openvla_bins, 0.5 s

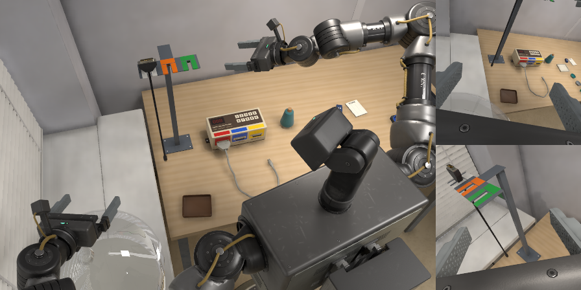R 54 -268 1198, -87 -6 49, 38 -71 59, 99. L -284 127 894, 17 -47 87, 98 2 -18, 110. Base. Camera 2120, 0 -59 -81

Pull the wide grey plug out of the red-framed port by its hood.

101 149 218 111 157 169 218 128 128 128 128 128 128 255 128 128 128
